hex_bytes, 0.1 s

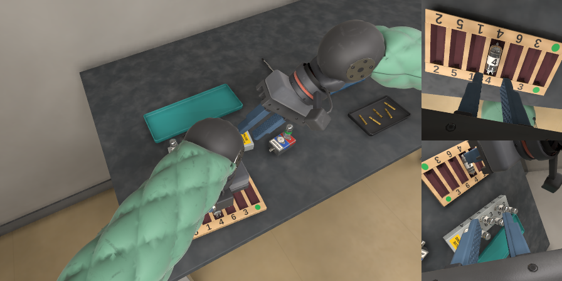R 61 411 313, -64 77 -8, -76 -64 -9, 30. L -11 525 210, 0 100 0, 93 0 36, 25. Camera 1396, -4 82 58, 100 5 0

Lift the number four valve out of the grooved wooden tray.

800800800800800800B98801801881800800800C56
